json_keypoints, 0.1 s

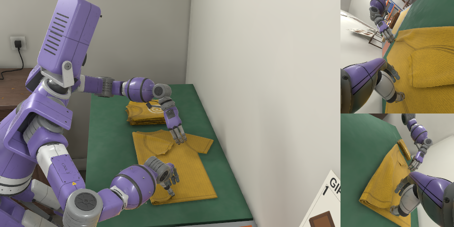R 500 -164 41, 42 3 -91, 6 100 7, 38, tips 15 20 124, 21 73 125, 4 73 125, -12 74 122. L 578 158 42, 42 -7 -90, 2 100 -7, 37, tips 15 -20 125, 21 -73 125, 4 -73 126, -12 -73 122. Base. Camera 304 -1241 985, 14 86 -50, 99 -14 4
{"right": {"points": [449.2, -167.8, 149.9, 498.1, -192.3, 39.3, 501.5, -135.1, 43.0], "thumb": [14.7, 20.5, 124.4], "index": [21.2, 73.0, 125.2], "middle": [3.9, 73.0, 124.9], "ring": [-12.3, 73.7, 121.8]}, "left": {"points": [528.1, 166.8, 150.1, 579.1, 186.8, 39.5, 577.8, 129.4, 43.5], "thumb": [15.4, -20.4, 124.6], "index": [21.3, -72.9, 125.5], "middle": [3.8, -73.0, 125.6], "ring": [-12.3, -73.4, 121.7]}, "base": [0.0, 0.0, 0.000]}

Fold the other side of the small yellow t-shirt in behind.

{"right": {"points": [465.0, -167.5, 167.8, 513.9, -192.2, 57.3, 517.4, -134.7, 61.0], "thumb": [14.8, 20.3, 124.4], "index": [21.2, 72.6, 125.2], "ring": [-12.2, 73.0, 121.8]}, "left": {"points": [541.9, 166.3, 168.1, 593.0, 186.3, 57.6, 591.7, 129.2, 61.5], "thumb": [15.5, -20.2, 124.6], "ring": [-12.2, -73.5, 121.7]}, "base": [-0.2, 0.0, 0.000]}
